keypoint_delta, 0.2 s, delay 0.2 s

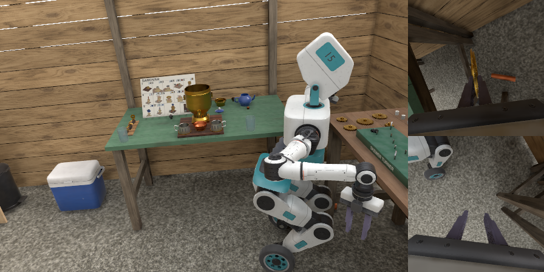R 480 881 863, 0 100 0, 67 0 -74, 46. L 753 949 2099, -40 91 8, 90 41 -14, 11. Base. Camera 1619, -4 45 89, 100 10 0

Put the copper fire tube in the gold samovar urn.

R500500500500500500500500500 L534450482412442544442437544 B500500500
